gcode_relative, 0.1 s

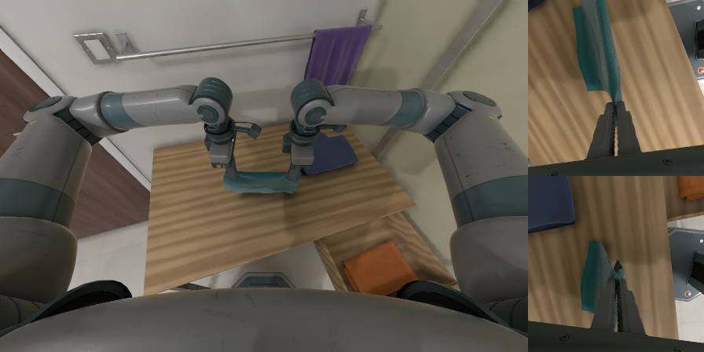R 463 -91 1021, 6 0 -100, -100 3 -6, 6. L 468 103 1021, 5 0 -100, -100 3 -5, 5. Base. Head 0 54. Camera 129 0 1482, 58 0 -82, 0 -100 0

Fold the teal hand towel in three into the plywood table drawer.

T1 G91 G1 X2.9 Y-1.1 Z14.8 A0.0 B0.0 C0.0 S4.2
T2 G91 G1 X2.0 Y-1.3 Z14.4 A0.0 B0.0 C0.0 S4.3
